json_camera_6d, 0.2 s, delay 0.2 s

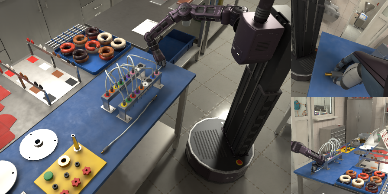R 114 -214 1660, 21 59 78, 44 65 -62, 12, tips 11 29 104, 20 50 106, 5 56 104, -8 34 51, -17 33 46. Base. Camera 1077, 0 -68 -73
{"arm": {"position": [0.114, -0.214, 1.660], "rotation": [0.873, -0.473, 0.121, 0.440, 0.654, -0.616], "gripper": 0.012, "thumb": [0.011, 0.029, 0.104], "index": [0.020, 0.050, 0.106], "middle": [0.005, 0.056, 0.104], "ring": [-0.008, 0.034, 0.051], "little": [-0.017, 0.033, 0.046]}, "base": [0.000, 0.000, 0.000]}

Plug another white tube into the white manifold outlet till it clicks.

{"arm": {"position": [0.117, -0.214, 1.659], "rotation": [0.876, -0.469, 0.112, 0.432, 0.661, -0.613], "gripper": 0.000, "thumb": [0.015, 0.051, 0.094], "index": [0.017, 0.035, 0.100], "middle": [0.005, 0.046, 0.100], "ring": [-0.008, 0.034, 0.048], "little": [-0.018, 0.035, 0.043]}, "base": [0.000, 0.000, 0.000]}
